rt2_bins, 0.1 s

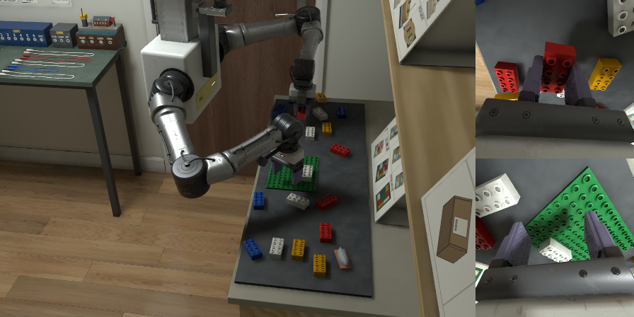R 482 -305 66, 0 0 -100, -91 42 0, 72. L 434 83 72, 0 0 -100, 99 15 0, 30. Base. Camera 830 -1657 1119, -29 76 -58, 94 33 -3

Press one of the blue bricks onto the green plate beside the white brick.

0 118 113 128 127 128 97 45 136 107 128 128 128 128 197 128 128 128
